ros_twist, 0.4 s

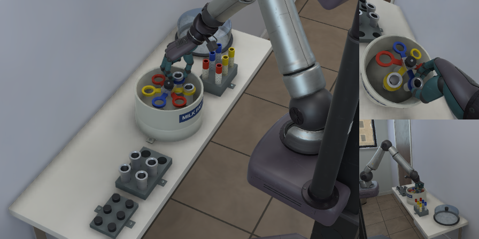R 546 -80 136, 0 0 -100, 67 74 0, 27, tips 15 25 124, 24 67 125, 6 68 125, -10 43 56, -22 42 51. Base. Camera -320 1060 1365, 43 -56 -71, -80 -60 0

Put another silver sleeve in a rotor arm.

twist: {linear: {x: -0.001, y: 0.011, z: 0.069}, angular: {x: 0.00, y: 0.00, z: 0.01}}
gripper: {position: 0.035}
thumb: {thumb_x: -0.004, thumb_y: -0.048, thumb_z: 0.011}
index: {index_x: 0.003, index_y: 0.029, index_z: 0.004}
middle: {middle_x: 0.001, middle_y: 0.033, middle_z: 0.008}
ring: {ring_x: 0.000, ring_y: 0.000, ring_z: 0.000}
little: {little_x: 0.000, little_y: 0.000, little_z: 0.000}
cmd_vel: {linear: {x: 0.000, y: 0.000}, angular: {z: 0.000}}
